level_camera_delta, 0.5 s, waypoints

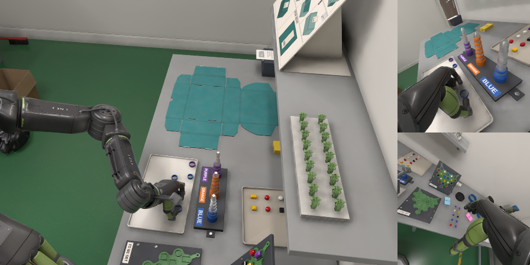R -271 579 280, 0 100 0, 95 0 -30, 96, tips 15 -12 123, 21 106 124, 4 106 125, -13 107 122, -28 104 102. L -46 897 613, 31 95 -4, -29 5 -96, 22, tips 17 -21 106, 17 -73 107, 7 -44 74, -10 -41 65, -22 -40 58. Base. Camera 913, 1 69 72, 100 -1 0

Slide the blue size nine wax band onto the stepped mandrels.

R500500500500500500500 L496506501499500501499t500500499i500499500m500500501r500500500l500501501 B500500500
